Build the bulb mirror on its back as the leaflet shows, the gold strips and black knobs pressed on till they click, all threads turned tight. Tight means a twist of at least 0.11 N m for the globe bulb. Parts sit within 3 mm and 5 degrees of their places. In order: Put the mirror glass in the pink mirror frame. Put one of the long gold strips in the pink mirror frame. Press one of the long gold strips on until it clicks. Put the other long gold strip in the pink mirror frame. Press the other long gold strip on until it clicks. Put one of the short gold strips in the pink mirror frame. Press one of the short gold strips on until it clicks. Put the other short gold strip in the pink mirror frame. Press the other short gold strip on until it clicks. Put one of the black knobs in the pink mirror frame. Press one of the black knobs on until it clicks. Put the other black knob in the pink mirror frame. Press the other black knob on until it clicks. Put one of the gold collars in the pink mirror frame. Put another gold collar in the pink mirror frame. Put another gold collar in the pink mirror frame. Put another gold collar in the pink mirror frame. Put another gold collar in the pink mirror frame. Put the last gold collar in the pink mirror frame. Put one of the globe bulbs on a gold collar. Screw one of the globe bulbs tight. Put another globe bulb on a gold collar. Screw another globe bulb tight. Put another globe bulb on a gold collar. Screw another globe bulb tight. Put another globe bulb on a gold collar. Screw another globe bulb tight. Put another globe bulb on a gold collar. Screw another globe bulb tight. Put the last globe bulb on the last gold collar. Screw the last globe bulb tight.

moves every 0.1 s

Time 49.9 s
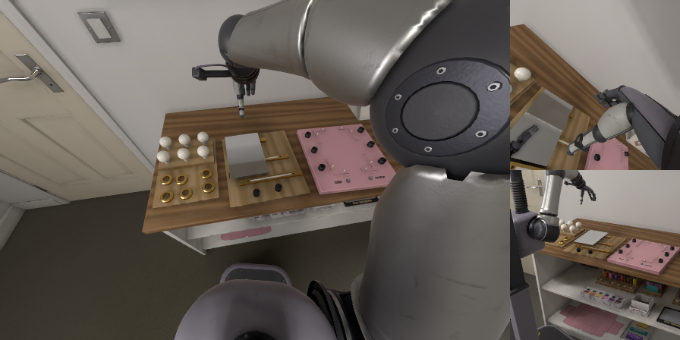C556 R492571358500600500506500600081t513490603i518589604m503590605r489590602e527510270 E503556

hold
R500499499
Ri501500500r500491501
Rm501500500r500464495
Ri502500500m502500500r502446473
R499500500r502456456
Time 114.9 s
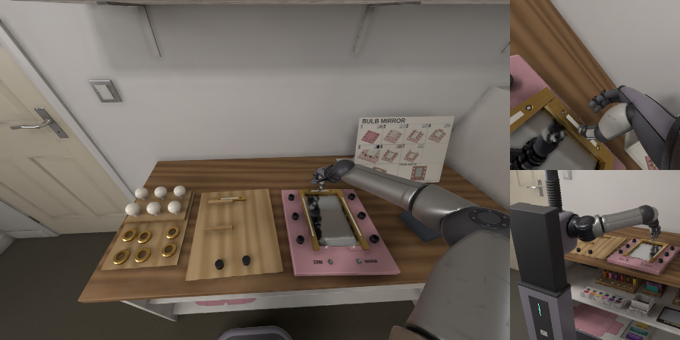C542 R567634373500600501498499600034t512516605i520562605m505563605r492534555e591564282 E497543

R507509503
R503512501
R500514500t500501500e499508502
R500517499
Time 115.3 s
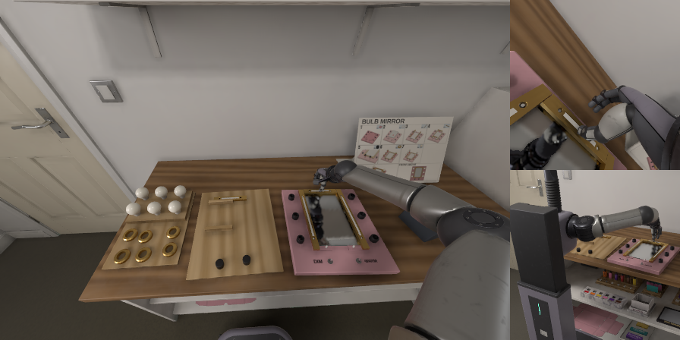C542 R569635374499600501498499600035t512515604i520562605m505563605r492534555e591565284 E497543

R501519499t501502500
R501520500
hold
Rt502502501
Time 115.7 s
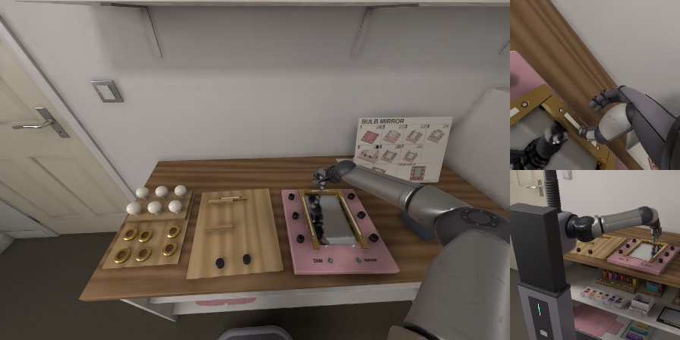C542 R569635375499600501498499600035t511515604i520562605m505563605r492534555e591566285 E497543

hold
R502518500t503503501
R502513500t504503501
R502507500
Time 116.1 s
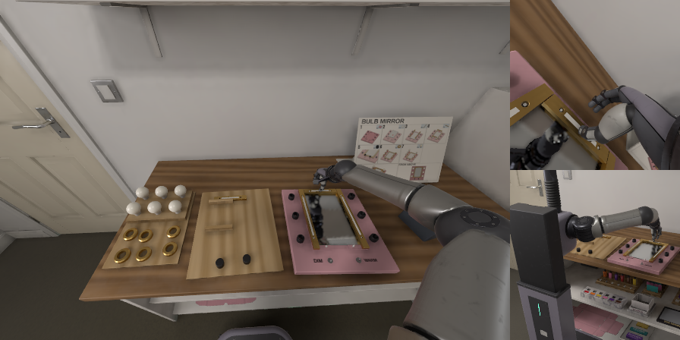C542 R569635375499600500498500600034t511516604i520562605m505563605r492534555e591566285 E497543

R502500501t504503501
R501494501
R500493500t503503501
hold
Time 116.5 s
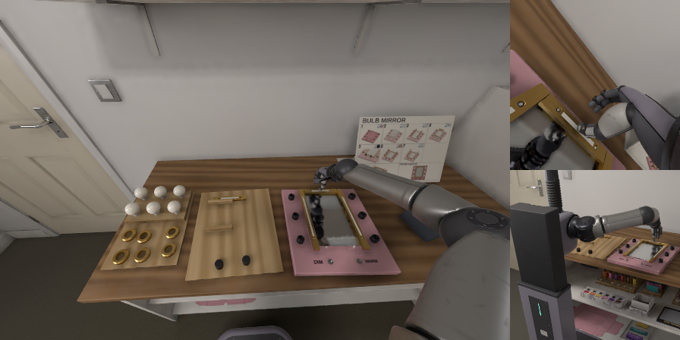C543 R569634373500600500498500600032t515518605i520562605m505563605r492534555e591565282 E497543

Rt499499500
Rt498498499
hold
R499499500
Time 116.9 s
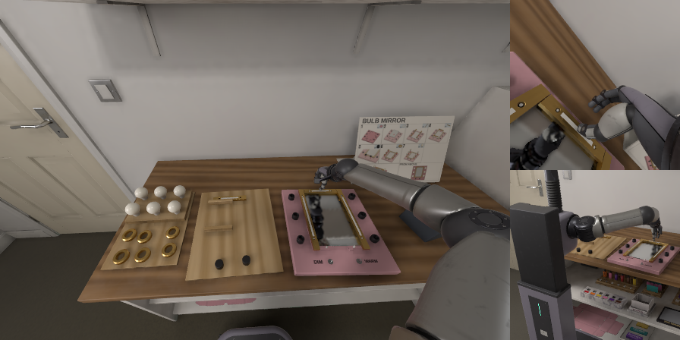C542 R569633373500600500498500600033t514517604i520562605m505563605r492534555e591564282 E497543

R495495499t499501500i500499500m500498500
R487487498
R473485496
R456489495e491492508
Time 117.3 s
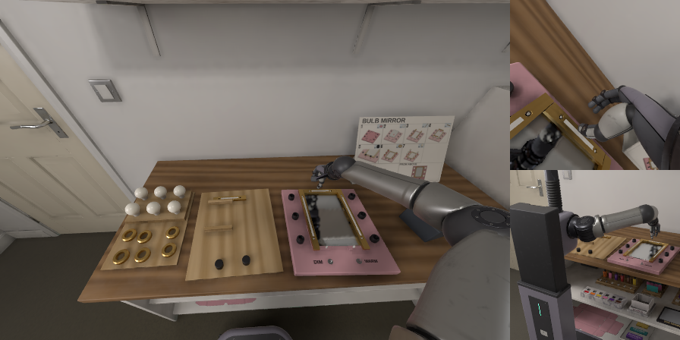C542 R564630373500600501498499600031t513518605i520561605m505561605r492534555e590563282 E497543

R443496493500499500500e486493513
R435501492e482495517
R432503491500499500500
R431503491500499500500
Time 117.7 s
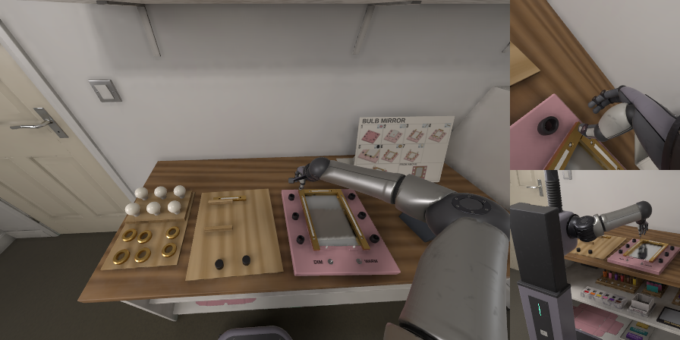C542 R544630371500600500497500600031t513518605i520561605m505561605r492534555e585561287 E497543

R431503491500499500500
R431504491500499500500
R431504491500498500500e464499523
R431504491e462501522
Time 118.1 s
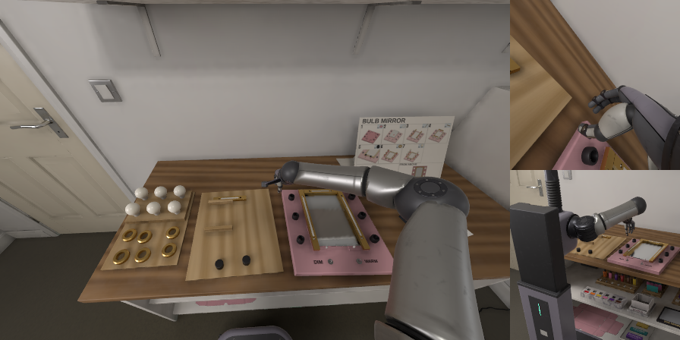C542 R521632368500600500496500600031t513518605i520561605m505561605r492534555e575559295 E497543

R431503491e458503522
R431503491500499500500e456503520
R431504491e453504518
R432504491500499500500e451506516
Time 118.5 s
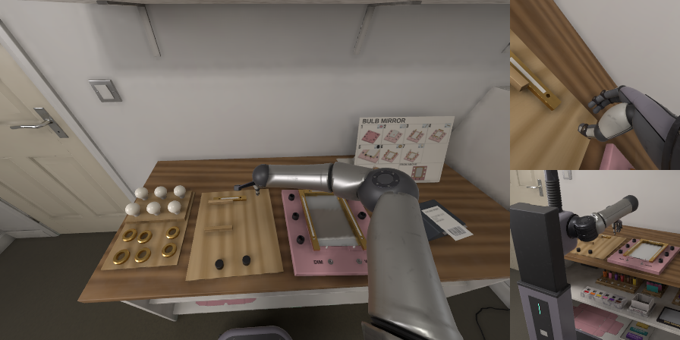C542 R499633366500600500495500600031t513518605i520561605m505561605r492534555e561560302 E497543

R436504491500499500500
R444503492
R456505494
R471507495
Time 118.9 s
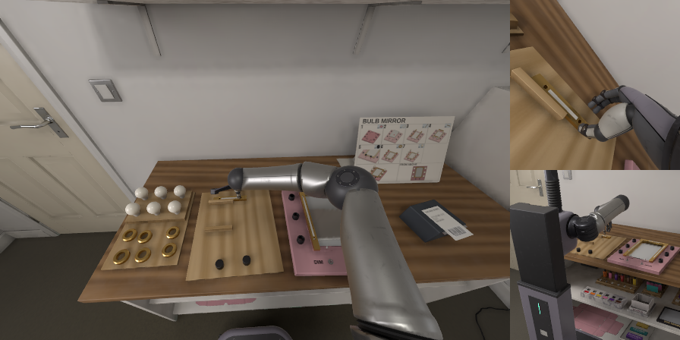C542 R482635364500600500494500600031t513518605i520561605m505561605r492534555e546562305 E497543

R483508497
R492507498
R497505499
R499503499500499500500
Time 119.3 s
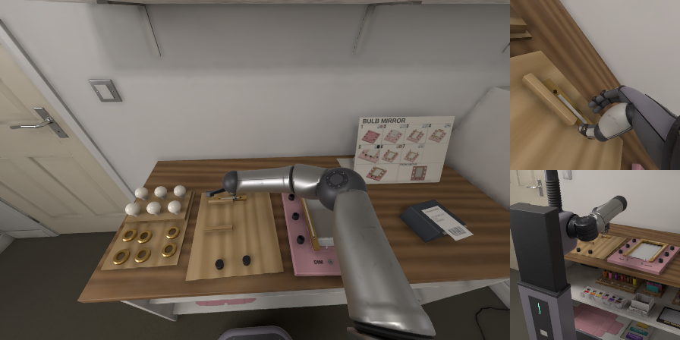C542 R479637363500600500494500600031t513518605i520561605m505561605r492534555e542563306 E497543

hold
hold
hold
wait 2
R500505500
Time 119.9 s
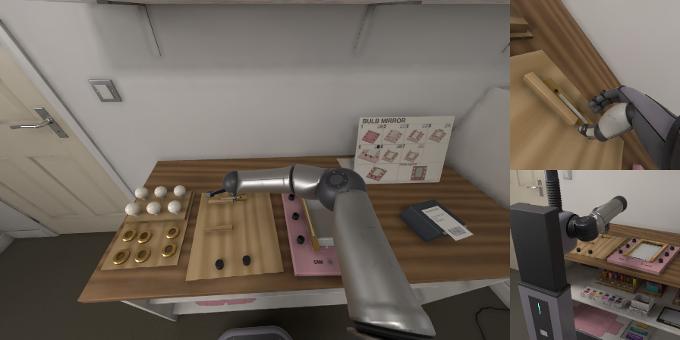C542 R479637363500600500493500600031t513518605i520561605m505561605r492534555e542563306 E497543

R500511500
R501514499
R501513499t500504500i500495500m500496500
R500509499t500505500m500495500
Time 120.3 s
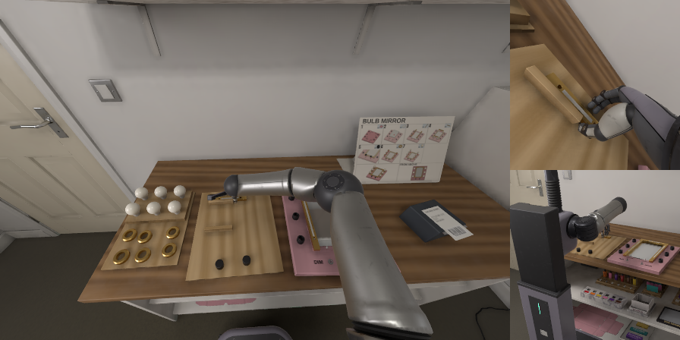C542 R480642363500600500493500600027t513519605i520559605m505559605r492534555e542565306 E497543

R500505499t500505500i500494500m500495500
Rt500505500i500495500m500495500e501505501
Rt500505499i499497499m500497499
Rt502520493i498490497m500490496r500500498
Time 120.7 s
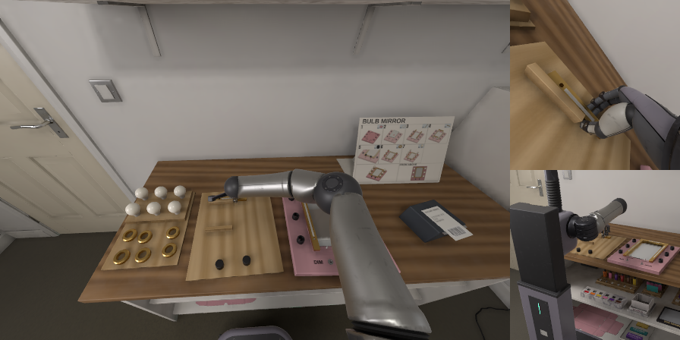C542 R480643363500600500493500600017t513524604i520554605m505554605r492534555e542567306 E497543

Rt504532484i497484493m499485492
R499496499t504534483i498482493m499483492r500500497
R499492499i498481493
R499487499r500500498
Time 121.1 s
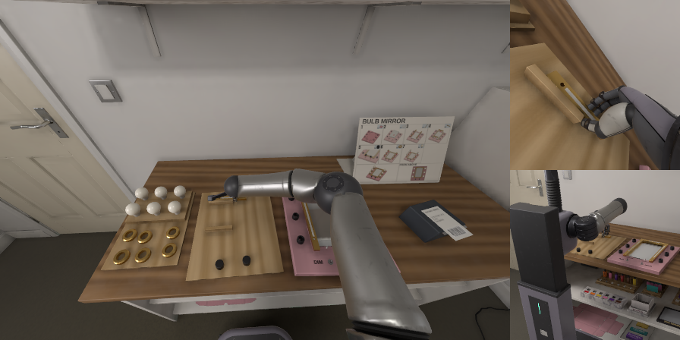C542 R480642363500600500493500600014t513527604i521553605m503553604r492534552e542567306 E497543

R500485499t503529486i497484494m501486493r500500498
R500485499t502523490i497488496m501489496r500500498
R500488500t501516494i498492497m501493497r500500498
R499492499t500511496i499494498m500495498r500500498
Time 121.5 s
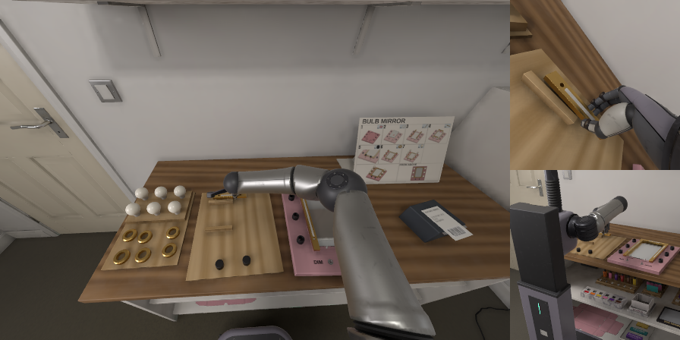C542 R480638363500600500493500600015t513526604i519553605m505553605r492534550e543564306 E497543

Rt500508498i500496499m500497499r500501498
Rt499506498i500497499r500501498
Rt500510497i500495498m500496498
Rt501514496i499493498m500494498r500501499
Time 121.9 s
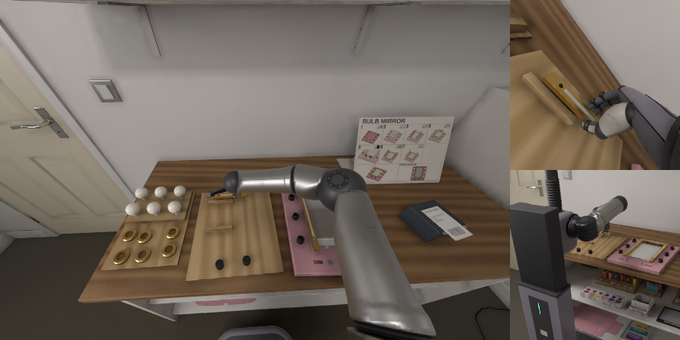C542 R480637363500600500493500600016t512525604i520553605m505554605r492535548e543564306 E497543

Rt502520493i499490497m500491496
R503494498t503529487i498485495m500486494r500501499
R507483495t503527488
R520477489t503526489i497486495
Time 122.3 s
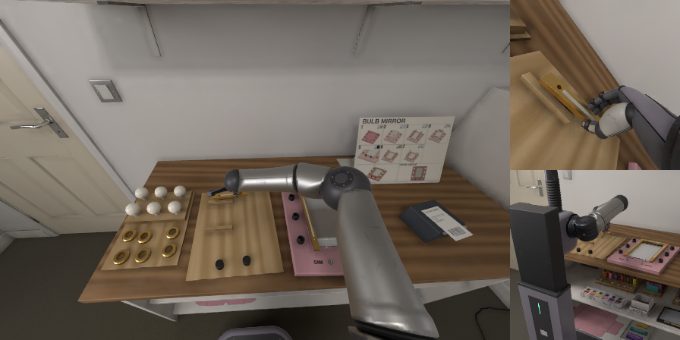C543 R481634363500600500493500600014t512526604i521552605m506553605r492536547e544562306 E497543

R535479480500501501500t503523491i497488496m498488495e542483490
R549485473t503519493i498491497m498490496
R558489469t502514496i499493498m499493498r500501500
R561491467500501500500t502511497i500494498m500495498
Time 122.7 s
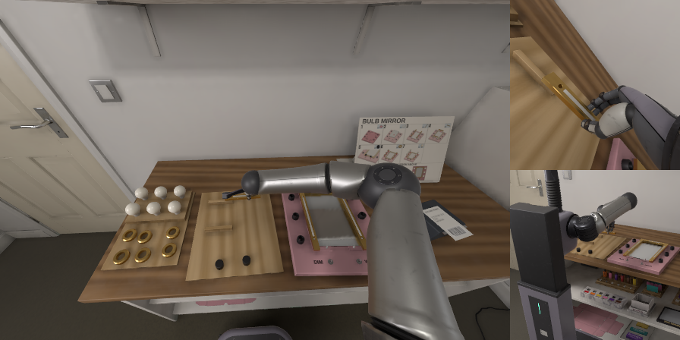C542 R497629355499600500494500600015t512525604i520553605m505553605r492536547e559556301 E497543

R561493465500501500500t501508498i500496499m500496499
R561494465500502500500t501506498i500497499m500497499e561496464
R561494465r500499501e561502459
R561495465t501508498
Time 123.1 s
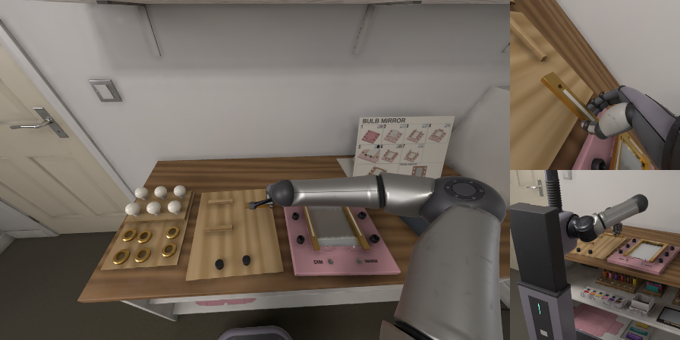C542 R517627344499600501496499600016t513524604i520553605m505553605r492536547e579554290 E497543

R561495465499501500500t501512497i499495499m500495498
R560496465t502519494i498491497m499491496
R560497465500501500500t502521493i498490497m499490496
R560498465500501500500t502519493
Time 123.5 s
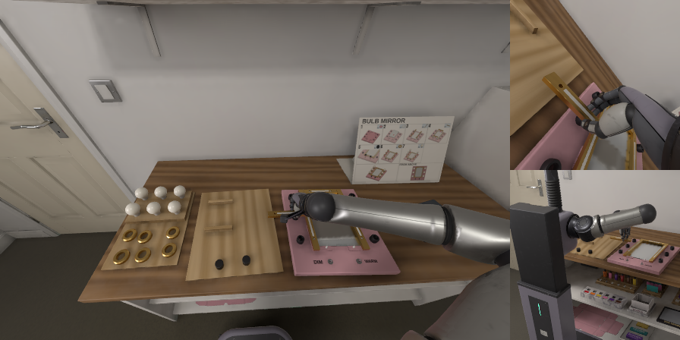C542 R537626333499600501497499600015t513526604i520553605m505553605r492536548e597559272 E497543

R560498464500502500500t502517494m500491496r500501499
R559499464t502515495i499492497m500492497
R558500464t501513496i499492498m500493498
R558501464499501501500t501512497i499493498m500494498e498574414
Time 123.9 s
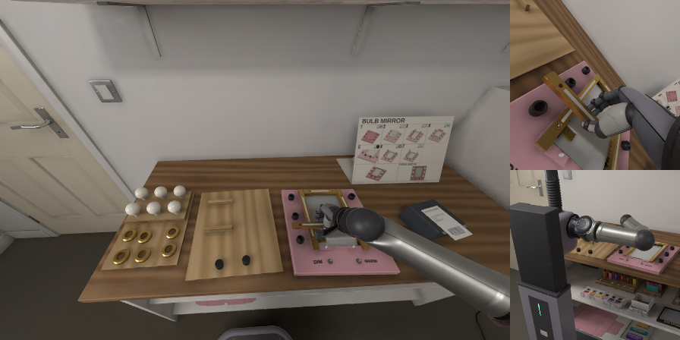C542 R556626321498600501498499600015t513525604i520553605m505553605r492537547e608578244 E497543

R558502465t501511497i499494498e487562419
R553506468499501500500t501510497i499495498m500495498e481547432
R544513474t500508498i500496499m500496499e481531447
R530517482500501499500t500507498i500497499m500497499
